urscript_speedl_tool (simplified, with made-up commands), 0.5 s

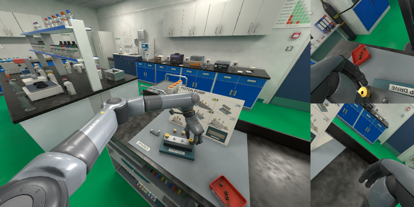R 555 361 146, -1 100 0, 59 0 80, 56, tips 17 11 124, 27 83 125, 6 83 124, -16 83 121. L 198 470 386, 0 100 0, -50 0 87, 23, tips 16 -26 124, 25 -65 124, 6 -67 124, -14 -43 57. Base. Camera 583, 0 52 85, 100 0 0

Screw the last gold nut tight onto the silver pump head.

right: speedl(in_tool([0.000, 0.000, 0.000, 0.00, 0.00, 0.00]), a=5)
right: rq_move(107)
right: set_thumb([0.000, 0.000, 0.000])
right: set_index([0.000, 0.000, 0.000])
right: set_middle([0.000, 0.000, 0.000])
right: set_ring([0.000, 0.000, 0.000])
left: speedl(in_tool([-0.008, -0.004, -0.008, -0.15, 0.05, -1.51]), a=5)
left: rq_move(181)
left: set_thumb([0.002, -0.001, 0.000])
left: set_index([0.000, 0.000, 0.000])
left: set_middle([0.000, 0.000, 0.000])
left: set_ring([0.001, 0.004, 0.014])
set_base([0.000, 0.000, 0.000])
